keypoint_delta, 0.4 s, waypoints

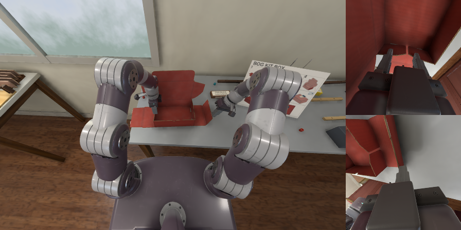R 257 632 417, -37 93 -2, 93 37 3, 0. L -113 629 463, -1 100 3, 4 3 -100, 57. Base. Head 0 57. Camera 714, 0 84 55, 100 0 0

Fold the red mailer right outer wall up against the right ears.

R488548501475487498482495498 L499512499502497496503502487 B500500500
